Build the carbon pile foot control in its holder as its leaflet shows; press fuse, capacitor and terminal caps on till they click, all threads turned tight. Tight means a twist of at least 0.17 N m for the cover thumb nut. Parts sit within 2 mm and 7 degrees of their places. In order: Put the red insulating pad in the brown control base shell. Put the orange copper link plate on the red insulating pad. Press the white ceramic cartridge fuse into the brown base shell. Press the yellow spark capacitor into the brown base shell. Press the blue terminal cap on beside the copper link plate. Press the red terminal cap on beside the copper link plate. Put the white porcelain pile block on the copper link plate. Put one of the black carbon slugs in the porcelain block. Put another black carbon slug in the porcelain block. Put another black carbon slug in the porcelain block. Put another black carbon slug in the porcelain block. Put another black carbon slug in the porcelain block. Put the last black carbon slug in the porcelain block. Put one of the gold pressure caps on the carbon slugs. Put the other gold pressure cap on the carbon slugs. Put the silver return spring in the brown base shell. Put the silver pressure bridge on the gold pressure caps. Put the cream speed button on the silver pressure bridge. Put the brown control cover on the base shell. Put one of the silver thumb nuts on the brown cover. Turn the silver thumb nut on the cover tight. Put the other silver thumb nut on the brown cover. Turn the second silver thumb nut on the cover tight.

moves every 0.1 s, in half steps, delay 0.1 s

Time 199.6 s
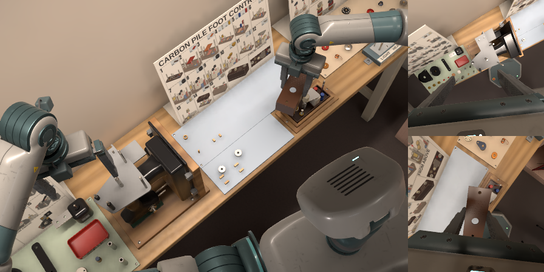C564 R547783426500600500583500444058e634721421 L415715328500600500594500534128e389688258

R555510510500548500500
R533506506500528500500
hold
hold
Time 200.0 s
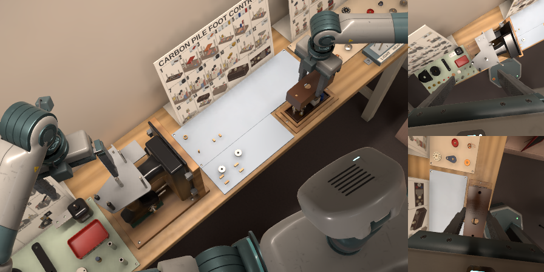C564 R556785428500600500565500424058e641722419 L415715328500600500594500534128e390688258

hold
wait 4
R502502498
R502508498
R502520498
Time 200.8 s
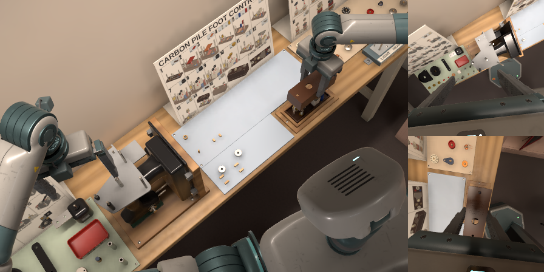C564 R556785428500600500564500423058e641722418 L415715328500600500594500534128e390688258

R500530500
R500540500
R500544500
R502544498
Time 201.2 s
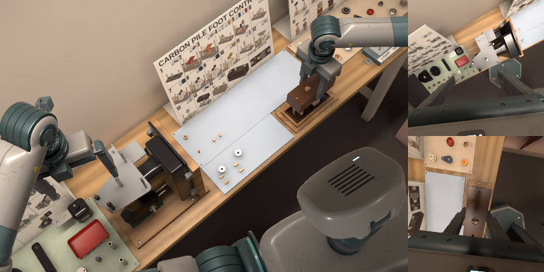C564 R556791428500600500564500423058e641725419 L415715328500600500594500534128e390688258

R502542498
R502532498
R502522500
R502512500
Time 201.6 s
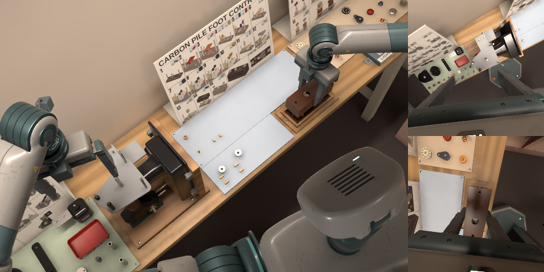C564 R556797428500600500564500423058e641728418 L415715328500600500594500534128e390688258

hold
hold
hold
hold
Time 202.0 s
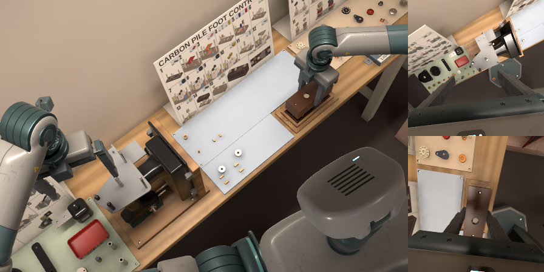C564 R556799428500600500564500423058e641729418 L415715328500600500594500534128e390688258

R502502498
R502506498
R502516498
R502524498
R502524500
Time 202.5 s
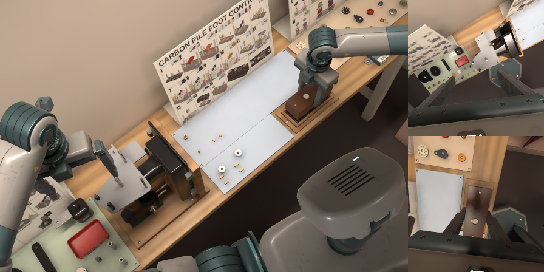C564 R556801428500600500564500423058e641730418 L415715328500600500594500534128e390688258

R502518500
hold
hold
hold
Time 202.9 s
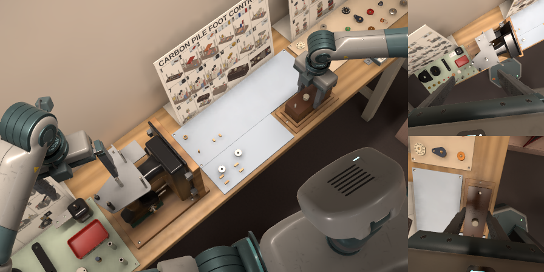C564 R556803428500600500564500423058e641731418 L415715328500600500594500534128e390688258

hold
hold
R502502498
R502500498
hold
R504500496
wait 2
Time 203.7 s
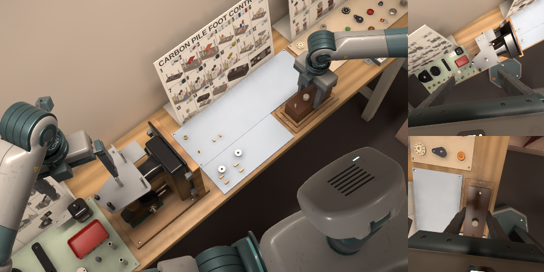C564 R556803428500600500564500423058e641731418 L415715328500600500594500534128e390688258

R502500500
R502500500
hold
hold
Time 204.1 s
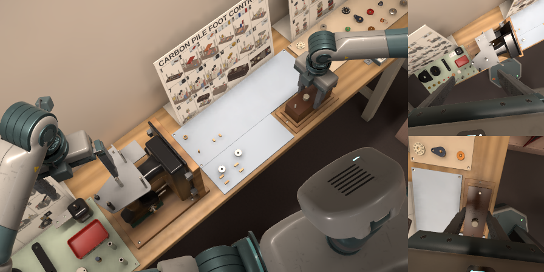C564 R556803428500600500564500423058e641732418 L415715328500600500594500534128e390688258

hold
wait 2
R502500500500500500514
hold
hold
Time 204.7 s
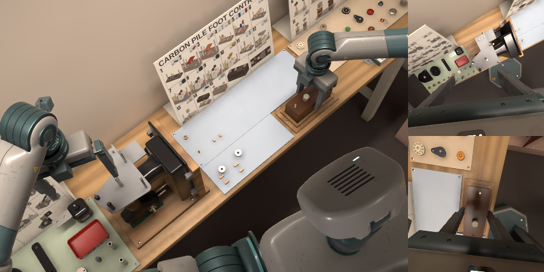C564 R556803428500600500564500423072e641732418 L415715328500600500594500534128e390688258

hold
R502494498
R502484498
R500466498
R500442498
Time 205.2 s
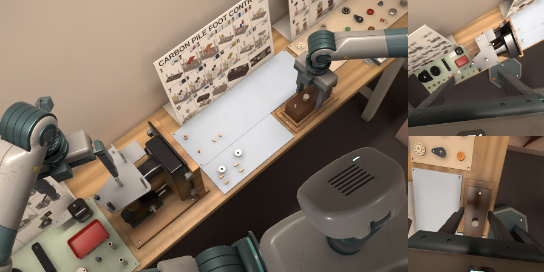C564 R556801428500600500564500423072e641731418 L415715328500600500594500534128e390688258

R489432491500498500500e488462507
R476440478500496500500e473462512
R451458462500492500500e451474518
R428478443500490500500
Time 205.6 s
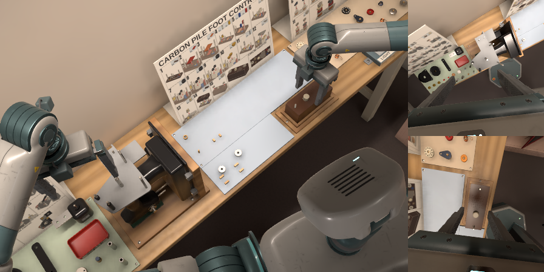C564 R553792425500600500566500425072e638725420 L415715328500600500594500534128e390688258

R408494429500488500500
R398510419500486500500
R391522416500486500500
R389528414500486500500
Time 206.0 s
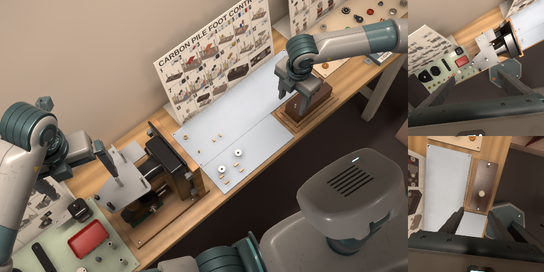C564 R537793414501600500571500429072e621726424 L415715328500600500594500534128e390688258

R389534414498486502500
R389536414498486502500
R389536414500486502500
R389536414500486502500e363524490
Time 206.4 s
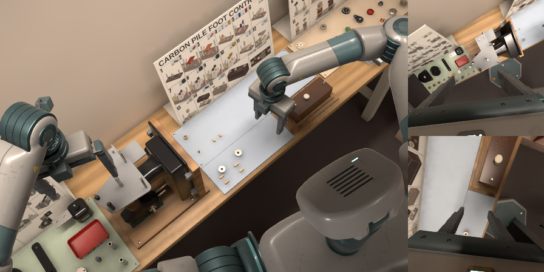C564 R519798400501600500576499435072e599731426 L415715328500600500594500534128e390688258

R396536418500486502500
R406532427500486502500
R425526441500490502500
R451518460500492502500
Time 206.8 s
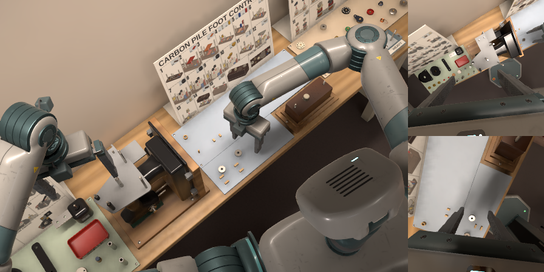C564 R502804388501600500581499441072e580734423 L415715328500600500594500534128e390688258

R472510476
hold
hold
hold
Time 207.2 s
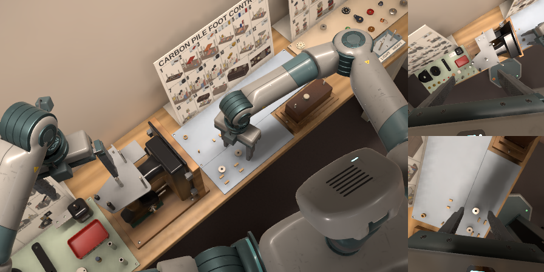C564 R499806385500600500582500443072e575735422 L415715328500600500594500534128e390688258

hold
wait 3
R502502500500500500464
R502510500
R502522500
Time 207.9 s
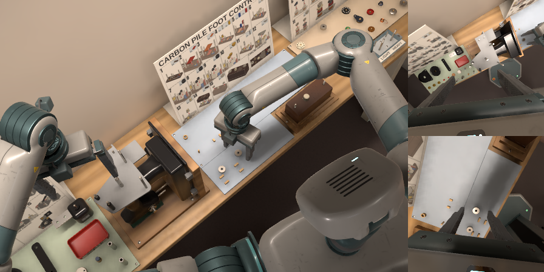C564 R499806385500600500582500443039e575736422 L415715328500600500594500534128e390688258

R502530500
R502528498
R502522498
hold
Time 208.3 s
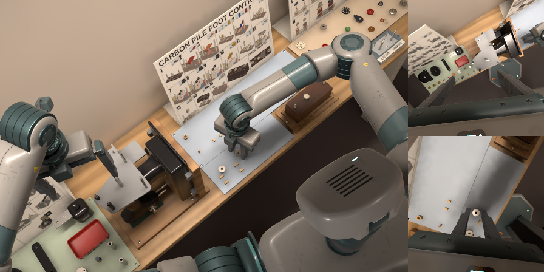C564 R499810385500600500582500443036e575738422 L415715328500600500594500534128e390688258

hold
hold
R502500500
hold
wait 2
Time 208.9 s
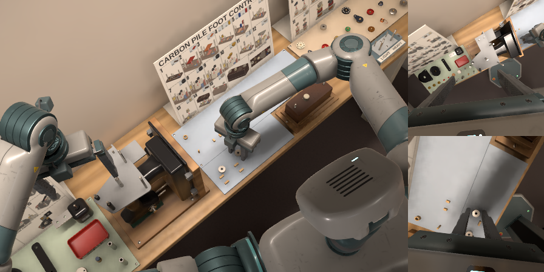C564 R499812385500600500582500443036e575739421 L415715328500600500594500534128e390688258

R502498500500500500464
hold
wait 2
R506494500500498500500
R510486503500494500500
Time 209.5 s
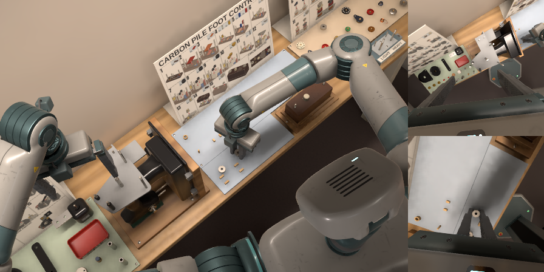C564 R499812385500600500582500443022e575739421 L415715328500600500594500534128e390688258

R525466516500484500500
R549442532500468500500
R574422553500450500500
R597410569500436500500
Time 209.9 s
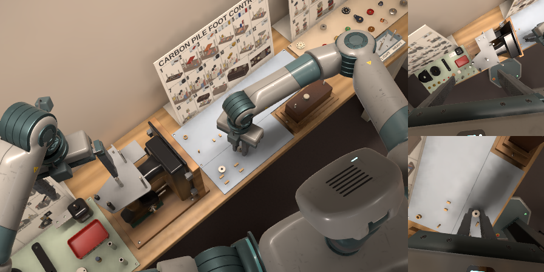C564 R502807388500600500586500449022e579736423 L415715328500600500594500534128e390688258

R612404580500430500500
R619402583500426500500
R623414585500424498500
R623432587500424498500
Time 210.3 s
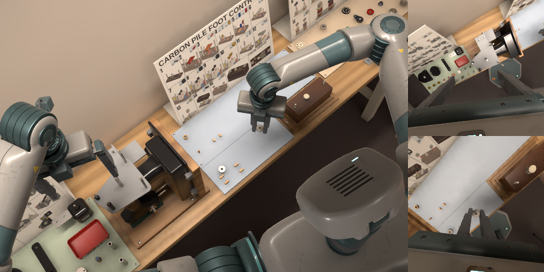C564 R521791402499600500599501489022e605723426 L415715328500600500594500534128e390688258

R616456582500426498500
R606476574500432498500e613486484
R583490558500444498500
R557496540500462500500
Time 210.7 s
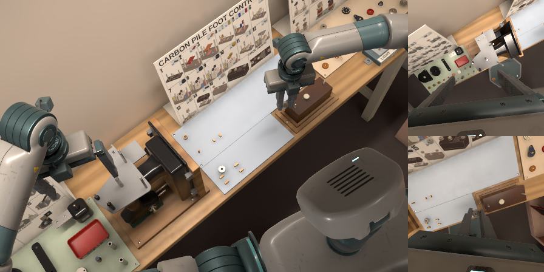C564 R537784413500600499597501525022e621721424 L415715328500600500594500534128e390688258

R532500522502476500500
hold
hold
R504498500
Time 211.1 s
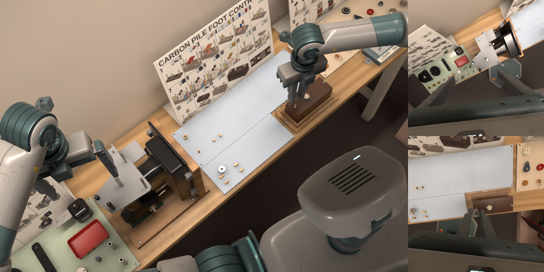C564 R544784419500600500591500542022e629720423 L415715328500600500594500534128e390687257

hold
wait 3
R504502498
R504506496
R506518494
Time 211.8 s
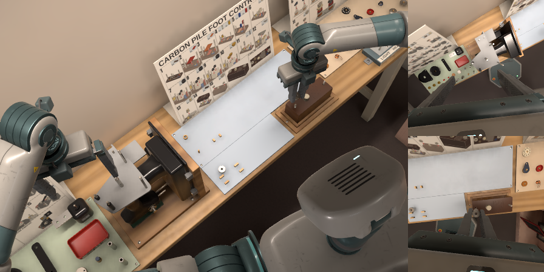C564 R544784419500600500591500542022e629721422 L415715328500600500594500534128e390687257

R506528494
R504536496
R502538498
R502530498
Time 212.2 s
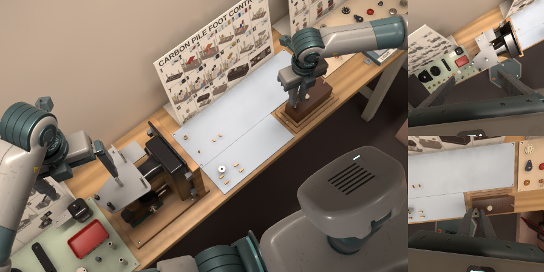C564 R544789418500600500591500542022e629724422 L415715328500600500594500534128e390687257

R502520498
R502510498
hold
hold
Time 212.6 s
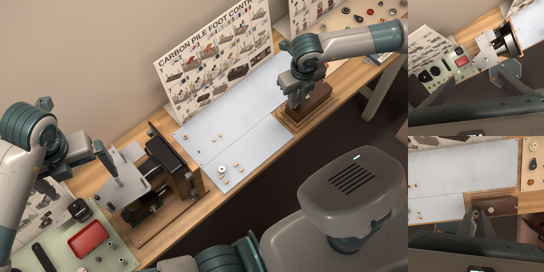C564 R544792418500600500591500542022e629725422 L415715328500600500594500534128e390687257

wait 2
R502500500
R502504500
R504510500
R504516498
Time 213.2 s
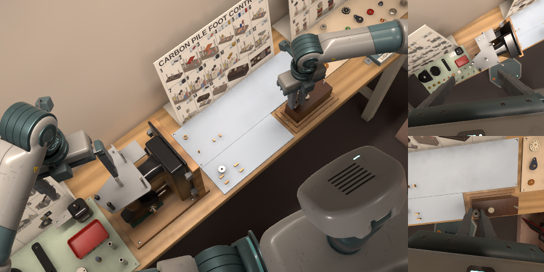C564 R544793418500600500591500542022e629726422 L415715328500600500594500534128e390687257

R502516498
R502512498500504500500
R502506498500524500500
R502502500500548500500
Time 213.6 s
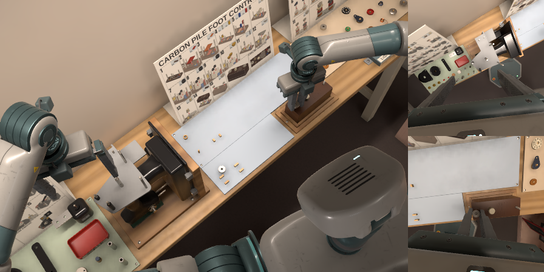C564 R544795418500600500591500542022e629727422 L415715328500600500594500534128e390687257

R502500500500582500500
R502500500500610500500e498504500
R502500500500628500500
R502500500500638500500
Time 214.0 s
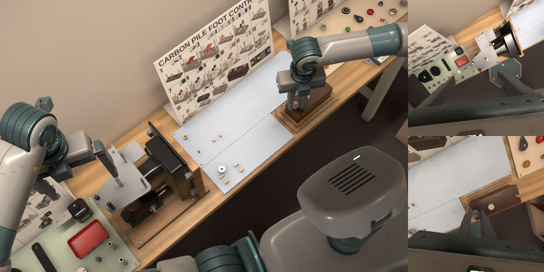C564 R544795418500600500600500496022e629728422 L415715328500600500594500534128e389687257

R502500500500640500500
R502500500500642500500e498506500
R504500500500642500500
R504500500500642500500
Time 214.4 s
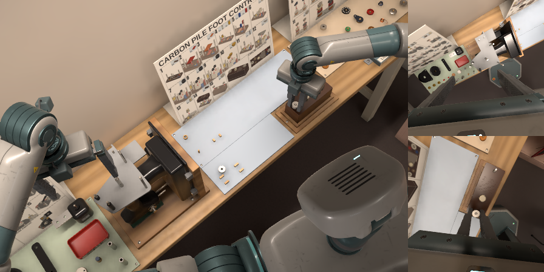C564 R544796418500600500568500427022e629729422 L415715328500600500594500534128e390687257

R504500498500642500500
R504500498500642500500e500502500
R504500498500642500500
R502500498500642500500
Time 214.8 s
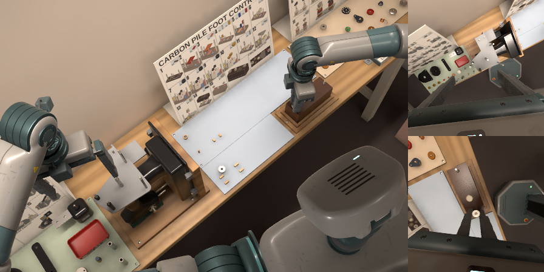C564 R544796418500600500505500400022e629730422 L415715328500600500594500534128e390687257

R502500498500642500500
R502500498500642500500
R502500498500642500500
R502500498500642500500
